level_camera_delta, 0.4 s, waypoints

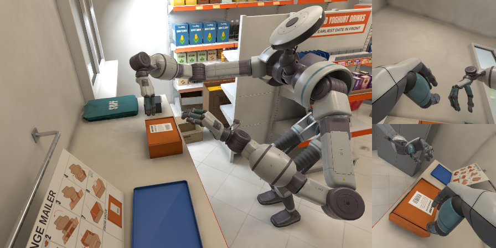R -204 551 1073, -1 100 3, 22 3 -98, 49, tips 21 24 153, 30 93 155, 5 94 154. L -8 517 912, -86 12 49, 34 86 38, 23, tips 21 -36 153, 30 -80 155, 6 -80 154. Base. Camera 1509, -2 52 86, 100 3 0

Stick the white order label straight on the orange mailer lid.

R492456591500500500501t500499500i500500500m500500500 L500500499500500500501t500500500i500499500m500500500 B500500500
